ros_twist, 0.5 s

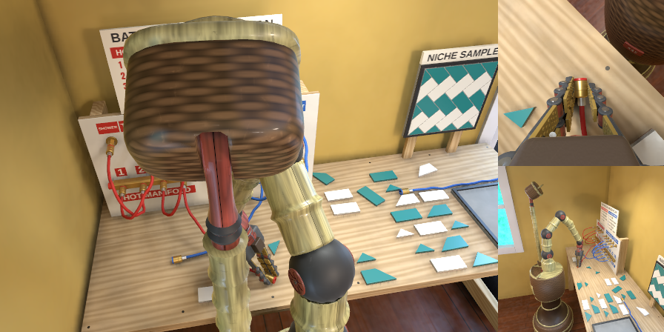R 374 -34 25, -23 -33 -92, -62 78 -12, 22. Base. Camera -318 268 1057, 73 -27 -62, -37 -93 -3

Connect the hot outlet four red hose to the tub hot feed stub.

twist: {linear: {x: 0.032, y: 0.055, z: 0.090}, angular: {x: 0.02, y: 0.01, z: 0.33}}
gripper: {position: 0.000}
cmd_vel: {linear: {x: 0.000, y: 0.000}, angular: {z: 0.000}}
